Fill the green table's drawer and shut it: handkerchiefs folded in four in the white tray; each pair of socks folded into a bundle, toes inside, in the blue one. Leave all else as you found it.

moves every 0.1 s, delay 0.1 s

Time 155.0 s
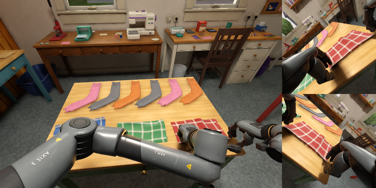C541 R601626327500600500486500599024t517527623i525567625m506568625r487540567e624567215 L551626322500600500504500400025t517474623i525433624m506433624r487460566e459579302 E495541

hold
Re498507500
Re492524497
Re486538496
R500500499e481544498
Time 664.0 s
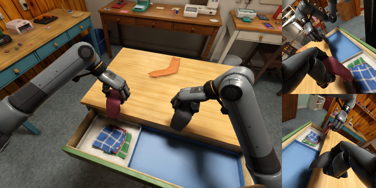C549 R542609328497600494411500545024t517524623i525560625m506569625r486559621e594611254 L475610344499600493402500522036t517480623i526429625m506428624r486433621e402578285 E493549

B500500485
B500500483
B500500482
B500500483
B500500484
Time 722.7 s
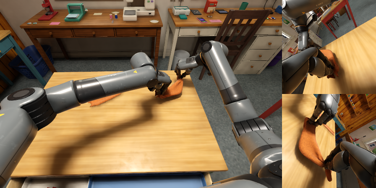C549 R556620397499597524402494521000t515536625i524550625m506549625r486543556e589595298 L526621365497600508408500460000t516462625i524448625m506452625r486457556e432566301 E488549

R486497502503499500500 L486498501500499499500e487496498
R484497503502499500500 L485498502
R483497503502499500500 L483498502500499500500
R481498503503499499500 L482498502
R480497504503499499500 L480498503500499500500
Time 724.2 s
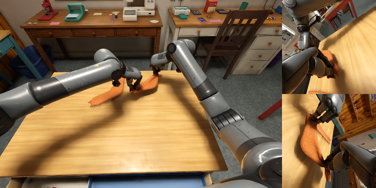C549 R518617405500593537401494514000t515537625i524550625m506549625r486543556e572596306 L490619371498600509410502456000t516462625i524448625m506452625r486457557e408564292 E488549

R471500507502499499500 L472499505
R472500507502499499500 L473499505e488495493
R473500507502499500500 L474499505e489494493
R474500506502499500500 L475500505500499499500
R475499506502499500500 L476500504
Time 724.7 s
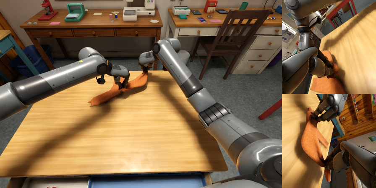C549 R505616409500592540401494512000t515537625i524550625m506549625r486543556e564593310 L477618373498600509411503455000t516462625i524448625m506452625r486457557e403562289 E488549

R476500506502499500500 L477500504
R478500506 L479499504
R481500504501500500500 L482500503
R489499502501500500500 L489500502
hold
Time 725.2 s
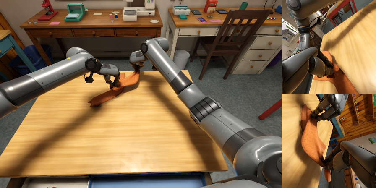C549 R493616411500591542401494511000t515537625i524550625m506549625r486543556e556590313 L466618375499600509411503454000t516462625i524448625m506452625r486457556e399562285 E488549

R501500500
hold
hold
hold
hold
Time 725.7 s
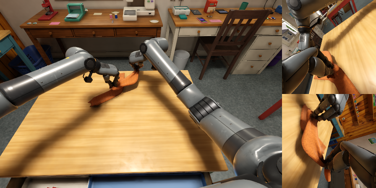C549 R493616412499590543401494511000t515537625i524550625m506549625r486543556e556590313 L466618375499600509411503454000t516462625i524448625m506452625r486457557e399562285 E488549

R500500500 L500500499 B500500505
B500500519
R499500500 L499500499501499500500 B500500537
R497499499 L497500499 B500500549
R496499499 L496500499 B500500545
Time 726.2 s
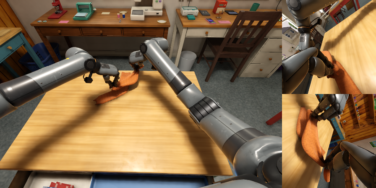C549 R493616412499590543401494511000t515537625i524550625m506549625r486543556e555590313 L466618375499600510412503453000t516462625i524448625m506452625r486457557e398562285 E488549

B500500530
hold
R505500501 L505499501
hold
R501500500 L500500500
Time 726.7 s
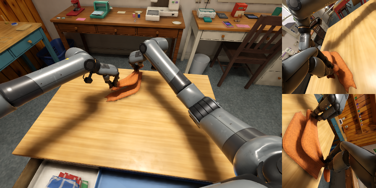C549 R493616412499590543401494511000t515537625i524550625m506549625r486543556e555590313 L466618375499600510411504454000t516462625i524448625m506452625r486457557e398562285 E488549

hold
hold
hold
hold
hold
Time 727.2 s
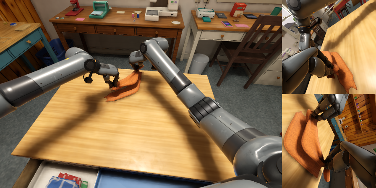C549 R493616412499590543401494511000t515537625i524550625m506549625r486543556e556590313 L466618375499600510412504454000t516462625i524448625m506452625r486457557e399562285 E488549

hold
hold
hold
hold
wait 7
R501502498 L501502498
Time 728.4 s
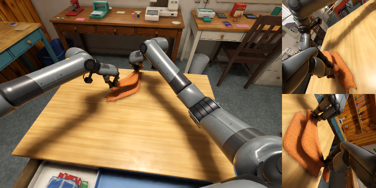C549 R493616412499590543401494511000t515537625i524550625m506549625r486543556e556590313 L466618375499600510412504454000t516462625i524448625m506452625r486457557e399562285 E488549

R502504497 L502504497
R503505496499500500500 L503506496
R502505496 L503506495
R502506496499500500500 L503507495
R502508496 L502508496
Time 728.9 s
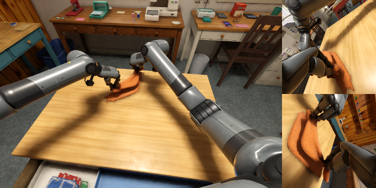C549 R494619410499591542401494511000t515537625i524550625m506549625r486543556e557592312 L467621373499600510412504454000t516462625i524448625m506452625r486457557e398564284 E488549

R502509496499500500500 L502509496
R501509496 L501509496
R501508497499500500500 L501509497
R501509498499500500500 L500509498
R500510499498500501500 L500509499
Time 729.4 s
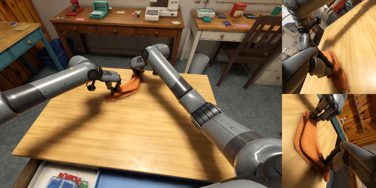C549 R495624408499592540401494511000t515537625i524550625m506549625r486543556e558594310 L468626372499600510412504454000t516462625i524448625m506452625r486457557e398566283 E488549

R499510500498500501500 L499509500
R499508501498500500500 L498509500499501500500
R498508500498500500500 L497509500
R498508500498500500500 L497508500500500500500
R498507501498500500500 L498507500
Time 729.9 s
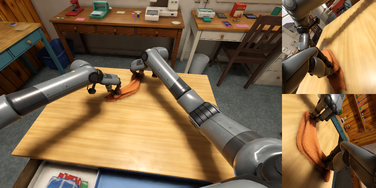C549 R494629408499593536401494512000t515537625i524550625m506549625r486543556e556593311 L467631371499600509411503454000t516462625i524448625m506452625r486457557e399568283 E488549

R498506501 L497506500
R498505501499500500500 L497505500
L498503500
hold
hold
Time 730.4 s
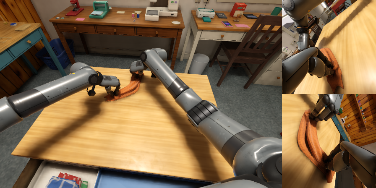C549 R493631409499594535401494512000t515537625i524550625m506549625r486543556e554592311 L466633372499600509411503454000t516462625i524448625m506452625r486457557e399569283 E488549

hold
hold
R500501500
L501500500
hold
R500501500
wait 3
Rt502513496i500495498m500497498r500499501 L498500499t503476490i499512495m500509494
Rt502500498i501510502m500509500r500498504 L496500498t502494496i500497499m500494498r500502504
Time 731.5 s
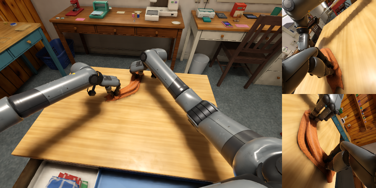C549 R493631409499594535401494512000t515537625i524550625m506549625r486543556e554592311 L466633372499600509411503454000t516462625i524448625m506452625r486457557e399569283 E488549

Rt501485499i502522501m500523500r500498506 L495500498t501514499i502483501m500478500r500504507
Rt501479499i502525500m500527500r500497508 L496500498t501522500i502476500m500472501r500502507
Rt500480500i502521499r500498507 L496500499t500524500i502478499m500477500r500500506
Ri502517497r500500505 L497499499t500513500i501488499m500489499r500500504
Rt500496500i501511497 L497499498i500496499
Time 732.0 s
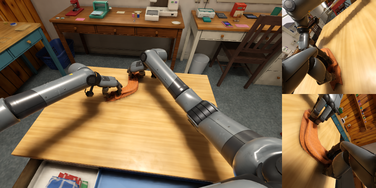C549 R494631409499594535401494512042t517518624i526576625m506577625r487539565e555593311 L464633371499600509411503454041t517482624i526424625m506424625r487460565e398569282 E488549

Rt500499500i501506498 L497500498r500500501
Ri500498501 L498500499
Ri499494502
hold
L500499499
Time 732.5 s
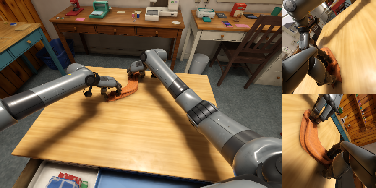C549 R493631409499594535401494512047t516516624i527580624m506578625r487541567e555592311 L463633370499600509411503454045t517484624i526423625m506423624r487460567e397569281 E488549

R500498500
R500496500 L500498500
R501493500 L500496500
R501491500 L500493500
R500488500 L500491500
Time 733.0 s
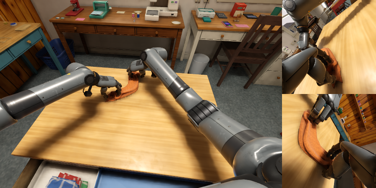C549 R494629409499594535401494512046t516516624i526578625m506578625r487541567e555592312 L463631370499600509411503454045t517484624i526423625m506423624r487460567e396568281 E488549

R499485500 L500491500
R500483500 L500493500
R500484500 L500495499
R500489500 L500497499
hold
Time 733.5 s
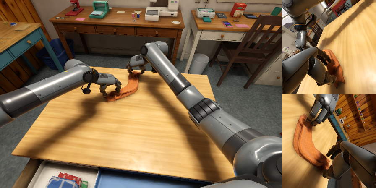C549 R493621409499594535401494512046t516516624i526578625m506578625r487541567e556591313 L463628370499600509411503454045t517484624i526423625m506423624r487460567e396567281 E488549

hold
hold
R505495497 L500502500
R510489494 L501504500
R514485492 L501505500500500499500
R515484491 L501505500
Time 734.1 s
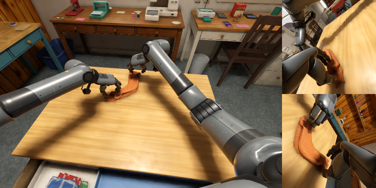C549 R496618407499594535401494512046t516516624i526578625m506578625r487541567e559592312 L463629370499600509411504454045t517484624i526423625m506423624r487460567e396568281 E488549

R517485490 L500506501499500499500
R518487488 L500507501
R520491486499502501500 L500507500e501500501
R521494484498504502500 L501507500500500499500
R522495482498504502500 L501506501
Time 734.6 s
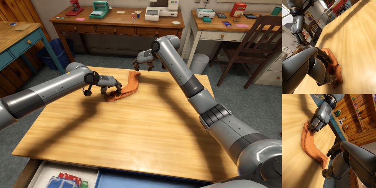C549 R506612400499594534401493514046t516516624i526578625m506578625r487541567e568596307 L463632370501600508411504454045t517484624i526423625m506423624r487460567e397569281 E488549

R522495481498504503500 L501506500499500499500
R523496479497505502500 L500506500499500499500
R523496478497505502500 L500504500
R523496477498505502500 L500503500t500499500
R523497477498505502500
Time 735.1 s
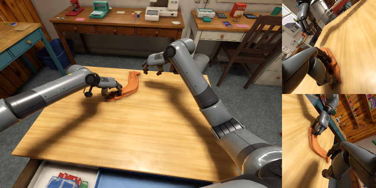C549 R518609389497595531403490523046t516516624i526578625m506578625r487541567e578602297 L464635371502600507411505454045t517484624i526423624m506423624r487460567e398570282 E488549

R523498476497505502500
R523498475497505503500e512511476
R523498474497505503500e511511475 L500503500
R523498473497504502500e511509474 Lt500498500
R522498473498504502500
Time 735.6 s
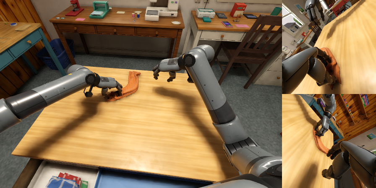C549 R529608377495596528406486531046t516516624i526578625m506578625r487541567e583607286 L464634371502600507411505454045t517484624i526423624m506423624r487460567e398570282 E488549

R520499474498504502500 Li500501500
R519500475497504502500
R517500475497504501500 Lt500498500
R516500476498503501500 Li500500501
R515500478499503501500
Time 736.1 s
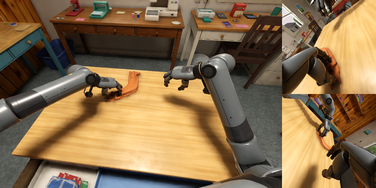C549 R540607362494597525409484539046t516516624i526578625m506578625r487541567e589611271 L464635371502600507411505454045t517484624i526423624m506423624r487460567e398570282 E488549

R513500480498503501500 Lt500498500
R511500483498502501500 Lt500498500
R506500491499501501500
hold
R500501500 Li500499499
